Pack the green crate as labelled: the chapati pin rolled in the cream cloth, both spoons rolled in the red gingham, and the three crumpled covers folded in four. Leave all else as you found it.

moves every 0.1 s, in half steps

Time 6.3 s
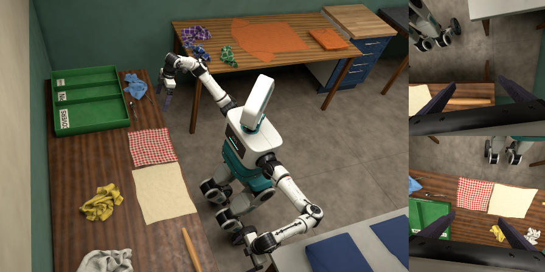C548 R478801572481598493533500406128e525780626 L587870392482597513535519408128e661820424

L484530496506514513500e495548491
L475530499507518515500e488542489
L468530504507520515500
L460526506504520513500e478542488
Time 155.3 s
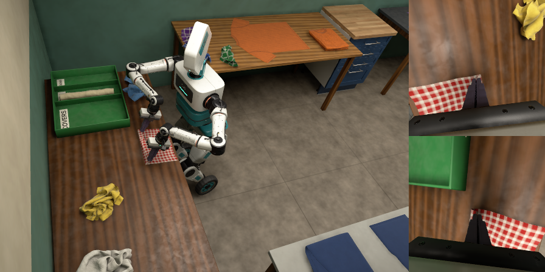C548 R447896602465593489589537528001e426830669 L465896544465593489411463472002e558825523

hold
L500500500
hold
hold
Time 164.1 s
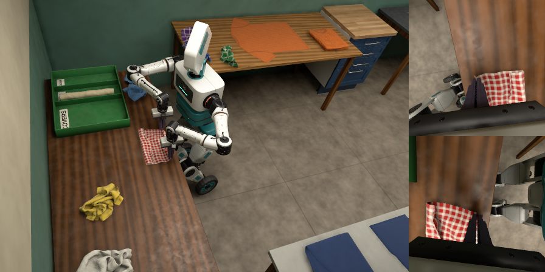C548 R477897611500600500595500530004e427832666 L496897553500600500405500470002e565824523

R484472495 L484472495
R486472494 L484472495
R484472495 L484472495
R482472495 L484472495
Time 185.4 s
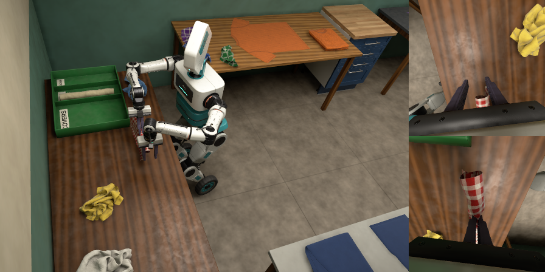C548 R449872575509594467597500526005e426827669 L468868526500600500405500470050e542811527

R485476519500508500500
R484476517502508499500
R485476519502506499500
R487476519501506502500
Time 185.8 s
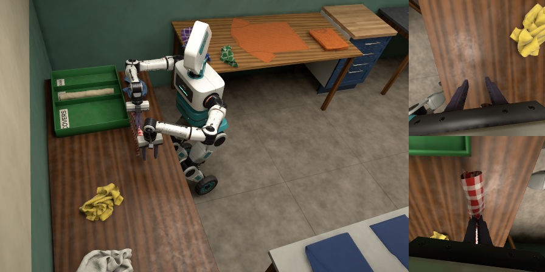C548 R446867579507594467598500521005e425824672 L468868526500600500405500470050e542811527

R487478519501508502500
R485478519500508500500
R484478522500508500500
R475484535500512500500
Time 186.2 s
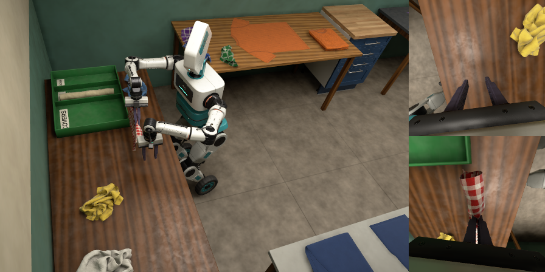C548 R443862584505594466599500515005e424822676 L468868526500600500405500470050e542811527

R465492548500516500500e486492550
R460496554500518500500
R460494554502520499500
R461494556502520499500
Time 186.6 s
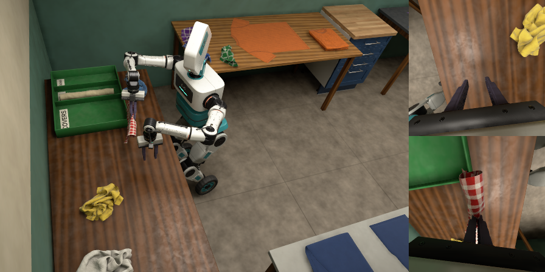C548 R434861595500594466600500501005e421821688 L468868526500600500405500470050e542812527

R461496556502518499500
R460496554500518500500
R460494554500518500500
R461494556502518499500
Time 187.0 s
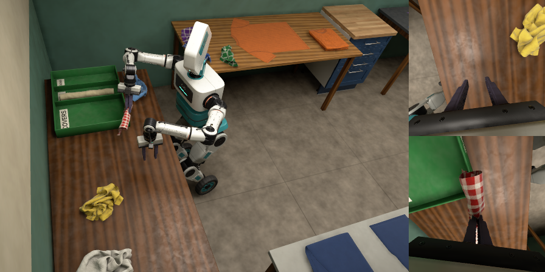C548 R425860607495594466599500487005e419822700 L468868526500600500405500470050e542812527

R463496555502518499500e501496552
R463496555500520500500e503498551
R461494556500520500500e505500551
R461496556502518499500e506500548
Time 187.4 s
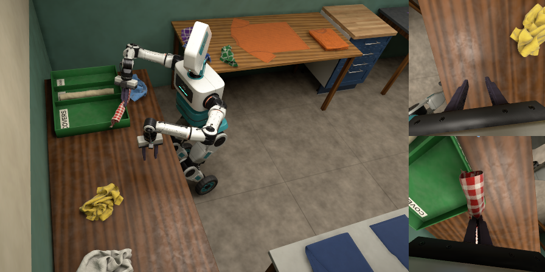C548 R417859620490594467596500472005e420822712 L468868526500600500405500470050e542812527

R461496556502518499500e508498548
R460494554501520502500
R460494554501520502500
R460494554500518500500
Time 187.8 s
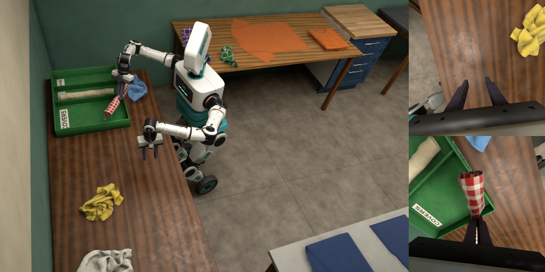C548 R408858632485594469591500458005e422822723 L468868526500600500405500470050e542811527

R461496556500518500500
R461496558502518499500
R463496555502518499500
R459498552500518500500
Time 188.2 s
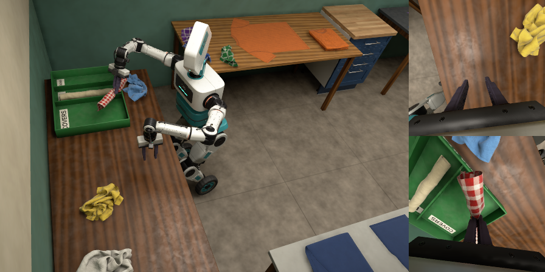C548 R399857645482594471584500446005e425823732 L468868526500600500405500470050e542811527

R456500549501518502500
R454502548501516502500
R456502549500514500500
R456502549500516500500
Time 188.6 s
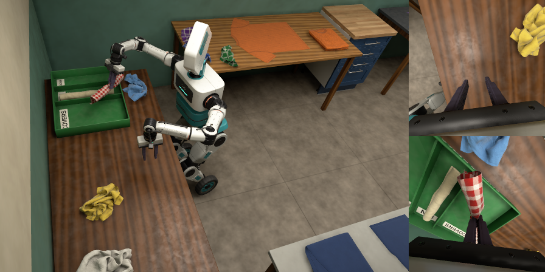C548 R389857656478594474577500436004e428825738 L468868526500600500405500470050e542811527

R456502549501516502500
R454500549501516502500e513494521
R456500547500516500500
R456500549500516500500
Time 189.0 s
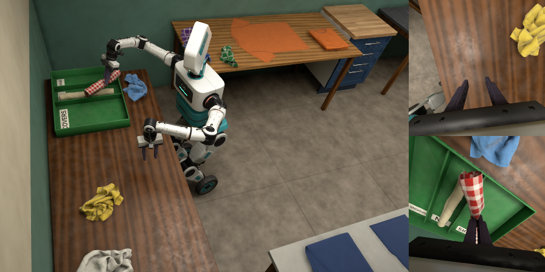C548 R379857667475594476568500427004e430825743 L468868526500600500405500470050e542812527

R456502549502516499500
R456502549502516501500
R456502549501514502500
R456502549500514500500
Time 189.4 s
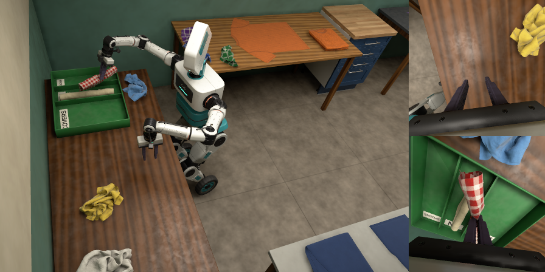C548 R370858678472594480559500420004e432825745 L468868526500600500405500470050e542812527

R456502549500516500500
R456500549501516502500
R456500549501516502500
R456502549500516500500
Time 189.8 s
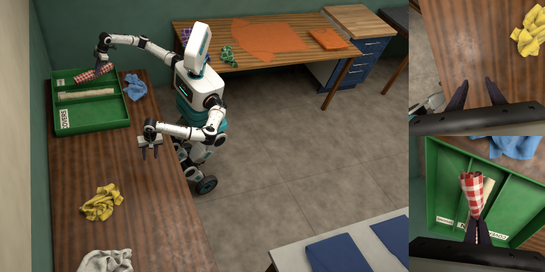C548 R360858689470594483549500413004e432826745 L468868526500600500405500470050e542812527

R456502549501516502500
R456500549501516502500
R456500549502516499500
R456500547502516499500e496490489
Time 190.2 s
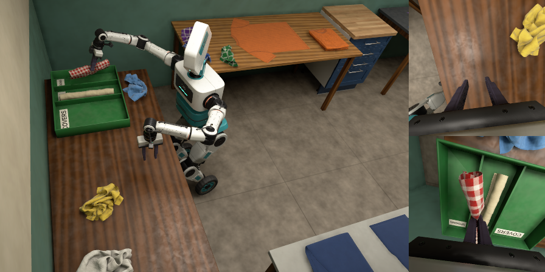C548 R350859700469594487538500408004e431825743 L468868526500600500405500470050e542812527

R459502544501514502500
R474510533501508502500
R490518516
R497520509
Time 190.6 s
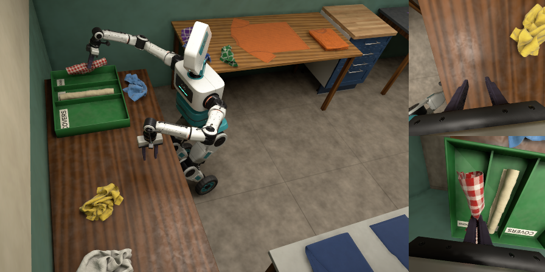C548 R344861707468594489532500405004e430825742 L468868526500600500405500470050e542811527

R498520507
R499522509
R498520507
R499512504
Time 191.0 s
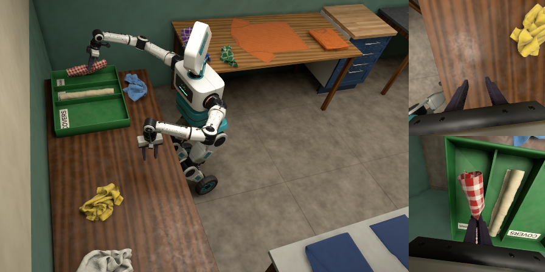C548 R344866709468594489532500405004e431827744 L468868526500600500405500470050e542811527

hold
hold
hold
hold
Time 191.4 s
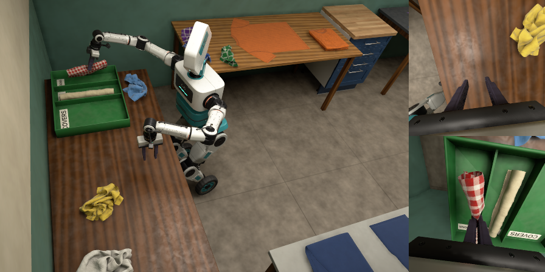C548 R344867709468594489532500405004e431827744 L468868526500600500405500470050e542811527

hold
hold
hold
hold
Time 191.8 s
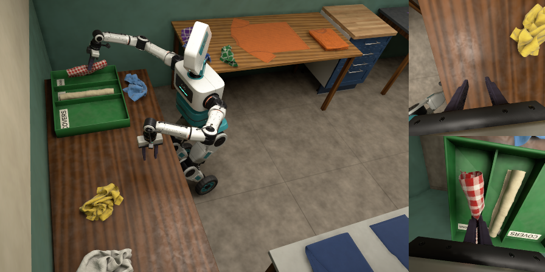C548 R344867709468594489532500405004e431827744 L468868526500600500405500470050e542811527

hold
hold
hold
hold
R500500500
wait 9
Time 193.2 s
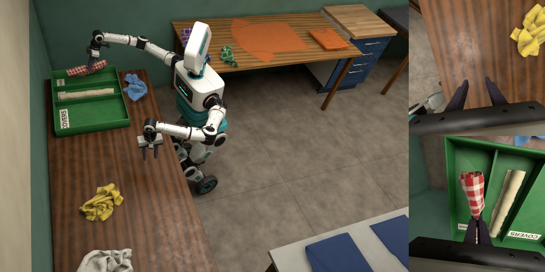C548 R344867709468594489532500405004e431827744 L468868526500600500405500470050e542811527

hold
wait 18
R500512500
R500526500
R500532500
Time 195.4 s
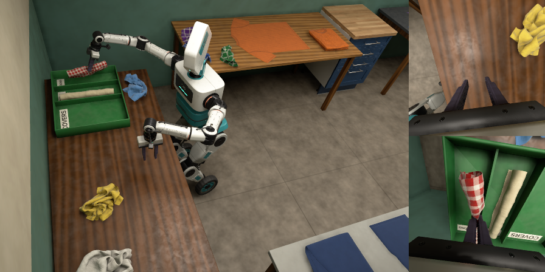C548 R343870709468594489532500405004e431828745 L468868526500600500405500470050e542811527

R500532500
R500532500
R502530499
R500524500
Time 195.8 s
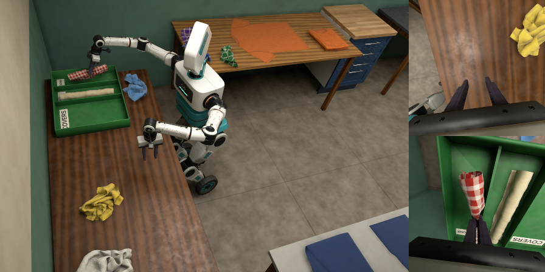C548 R344877709468594489532501405004e432830746 L468868526500600500405500470050e542811527

R501518502
R499514502
R499514502
R501514502
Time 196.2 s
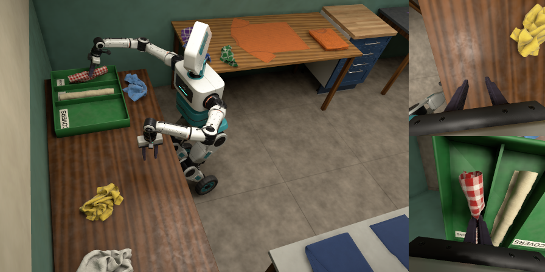C548 R343881710468594489532500405004e433831746 L468868526500600500405500470050e542811527

R499514504
R499514509
R496514514
R494514514
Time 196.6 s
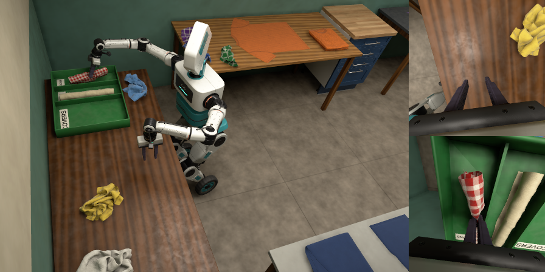C548 R343884711468594489532500405004e433832747 L468868526500600500405500470050e542811527

R496516514
R496516514
R496516514
R494514514
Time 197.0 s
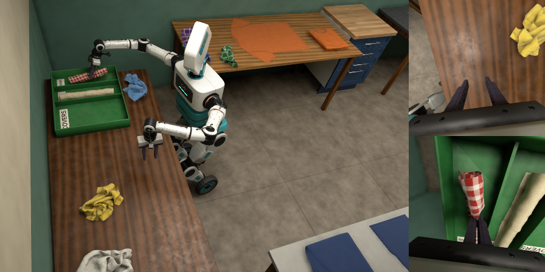C548 R342888714468594489532500405004e433833748 L468868526500600500405500470050e542811527

R495514516
R496514516
R496514516
R494514514
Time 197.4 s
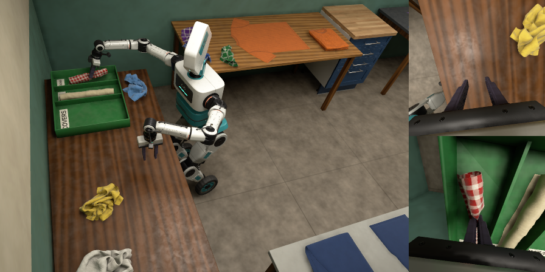C548 R341891718468594489532500405004e434834748 L468868526500600500405500470050e542811527

R494514514
R495512512
R497508511
R497506509
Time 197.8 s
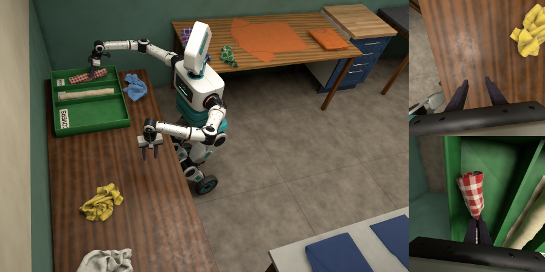C548 R340894721468594489532500405004e434834748 L468868526500600500405500470050e542811527

R497506509
R499504504
hold
R500500500
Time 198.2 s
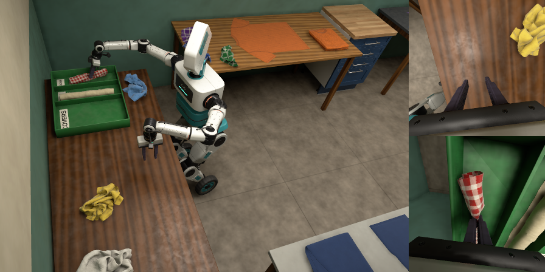C548 R339895722468594489532500405004e434835748 L468868526500600500405500470050e542811527

R500500500
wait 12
R500502500
R499506502
R499506502
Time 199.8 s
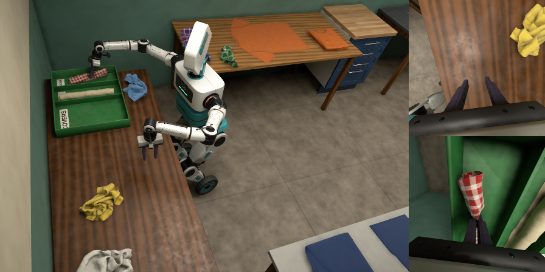C548 R339896722468594489532500405004e434835748 L468868526500600500405500470050e542811527

R499506502
R499506502
R499506502
hold
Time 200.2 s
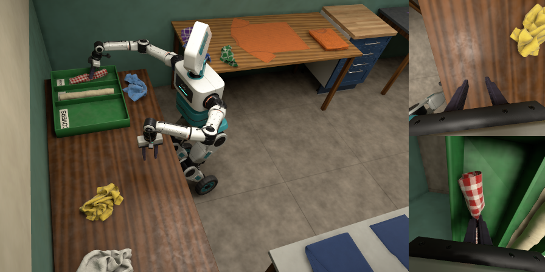C548 R339897723468594489532500405004e433835747 L468868526500600500405500470050e542811527

R501500502
hold
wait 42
R501502502
R499502504
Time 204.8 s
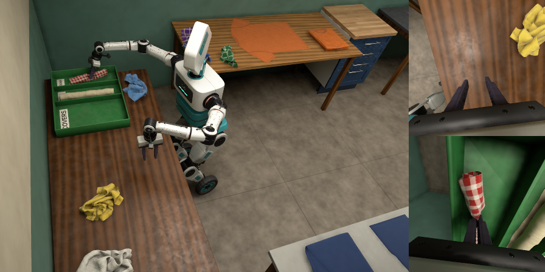C548 R339897723468594489532500405004e434835748 L468868526500600500405500470050e542811527

R499504504
R499504504
hold
hold
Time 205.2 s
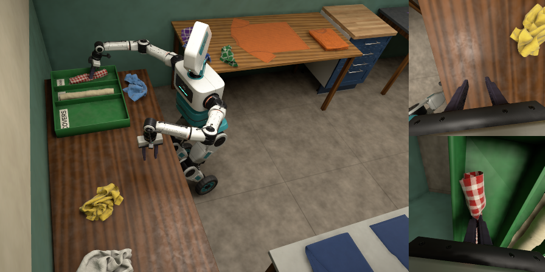C548 R338898724467594489532500405004e434835748 L468868526500600500405500470050e542811527

hold
hold
R500502500500502500510
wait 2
R500500500499500498497
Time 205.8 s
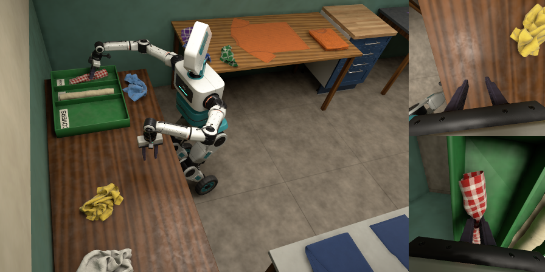C548 R338898724467594489532500405014e434836748 L468868526500600500405500470050e542811527

hold
hold
R500500500500500500496
hold
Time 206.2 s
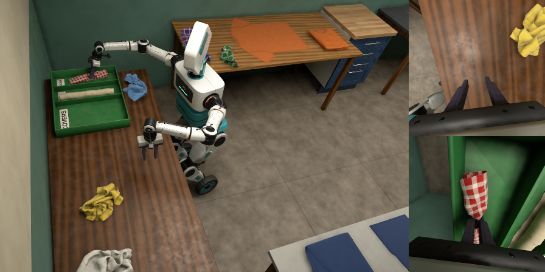C548 R338898724468594489532500405011e434836748 L468868526500600500405500470050e542811527

R500500500500500500511
hold
hold
hold
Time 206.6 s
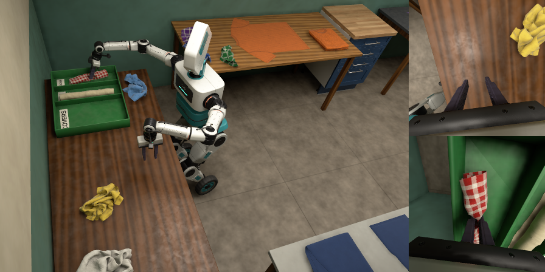C548 R338898724468594489532500405011e434836748 L468868526500600500405500470050e542811527

hold
hold
R500500500500500500508
hold
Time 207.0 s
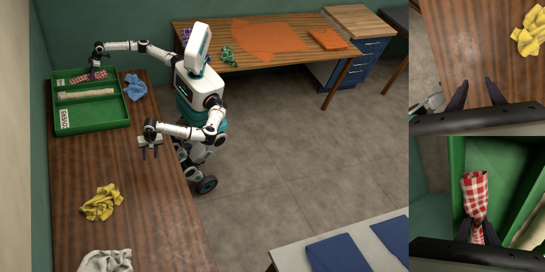C548 R338898724468594489532500405030e434836748 L468868526500600500405500470050e542811527

R500500500500500500508
hold
R500500500500500500506
hold
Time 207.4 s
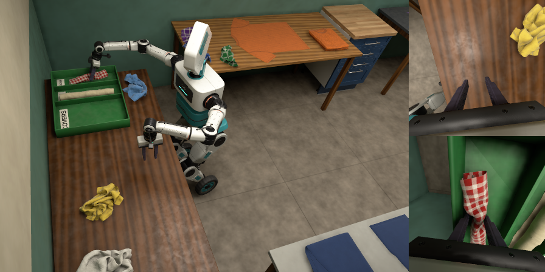C548 R338898724468594489532500405044e434836748 L468868526500600500405500470050e542811527

hold
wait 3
R504490501
R507478502
R509472503
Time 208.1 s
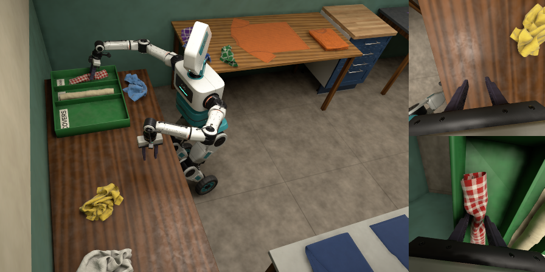C548 R339895724468594489532500405044e434835749 L468868526500600500405500470050e542811527

R509474503
R509474503e507488510
R509474503e505486509
R509474503
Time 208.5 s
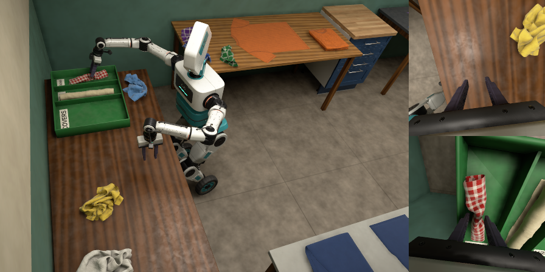C548 R341889725467594489532500405044e436832751 L468868526500600500405500470050e542812527

R511474503502500499511
R529462499504500493500
R549450496504500486523
R555444494504500484500
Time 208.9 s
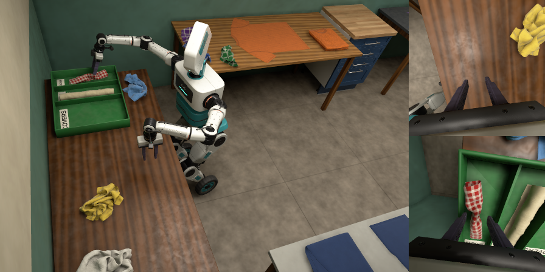C548 R348881725472596491532500405067e437830752 L468868526500600500405500470050e542812527

R555444494505498484511
R556446493505500484500
R556446493505500482512
R557444495507500481500
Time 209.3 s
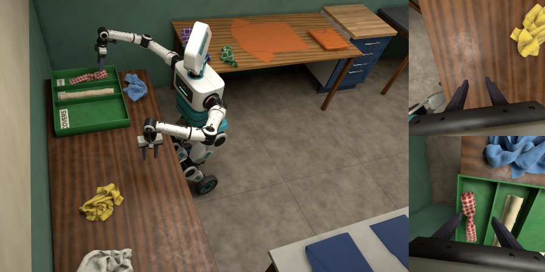C548 R360869724484599495532500405090e437828752 L468868526500600500405500470050e542812527

R552448492505500484500
R532470494503500491500
R510492499
R500500500
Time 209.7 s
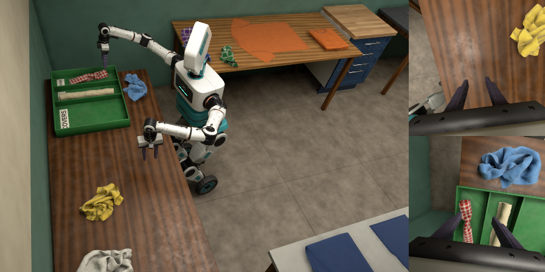C548 R368861723491600498532501405090e436826751 L468868526500600500405500470050e542812527

hold
hold
hold
R541508498504500499507
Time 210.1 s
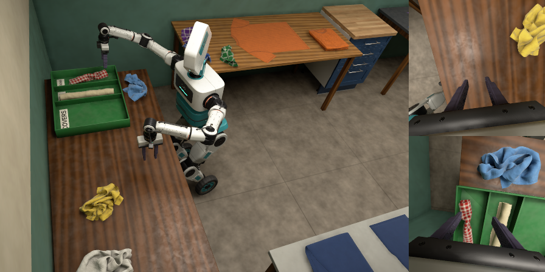C548 R369861722491600498532501405090e436826751 L468868526500600500405500470050e542812527

R584514495508500498515
R601514494508500498500
R601516494507500496523
R601518494507500496500
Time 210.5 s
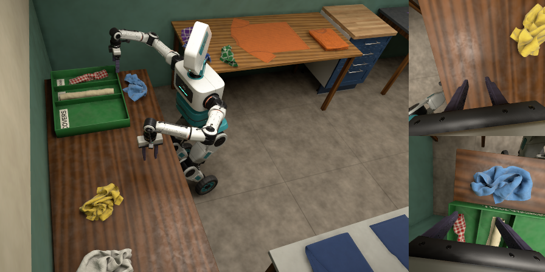C548 R390865721492600505532507405113e446828761 L468868526500600500405500470050e542812527

R603516494507500496508
R603516494507500496500
R601516494507500496507
R601516494507500496500
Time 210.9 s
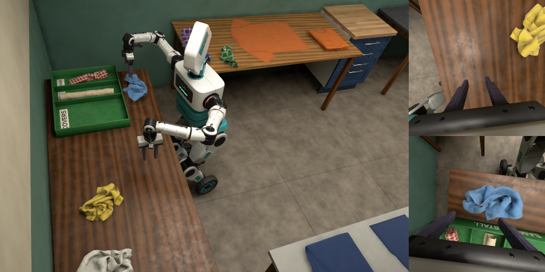C548 R413868720493599511532512406128e456829769 L468868526500600500405500470050e542812527

R594514494506500494500
R558508497505500494500
R520504498
hold
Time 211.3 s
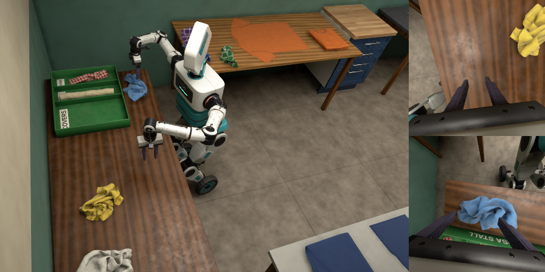C548 R423870719495599514532515406128e461829771 L468868526500600500405500470050e542812527

hold
R485520486496508499476
R468542472491518499460
R463548469491520499460
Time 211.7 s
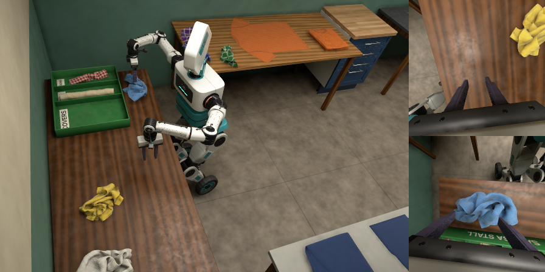C548 R418876715497599510524510403127e459829770 L468868526500600500405500470050e542812527

R463548469491520499460
R463546467491520499460
R465546467491520499460
R463548469492520500460
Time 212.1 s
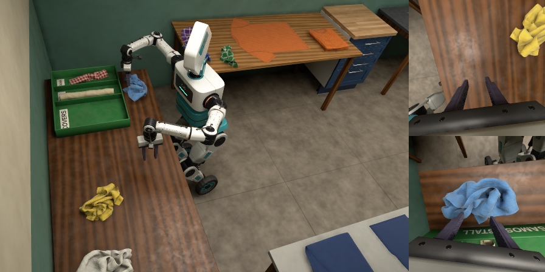C548 R410887708500600504508504400066e453830767 L468868526500600500405500470050e542811527

R467544473492518500460
R480526481494510502476
hold
R500498500498500501500
